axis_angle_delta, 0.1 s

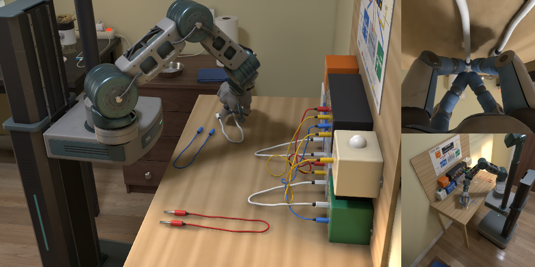R 350 325 821, -27 64 -72, -85 20 49, 7, tips 0 -18 155, 18 0 155, 0 9 151, -9 0 151. Base. Camera 676 -1212 1551, -24 85 -47, 97 25 -5

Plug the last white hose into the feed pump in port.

position: 1.7 -0.8 2.1; rotation: 0.00 0.00 -1.00 9.9; gripper: 0.0; thumb: 0.0 1.0 -0.5; index: -1.8 0.0 -0.9; middle: 0.0 -0.9 -0.5; ring: 0.9 0.0 -0.5
base: 0.0 0.0 0.0
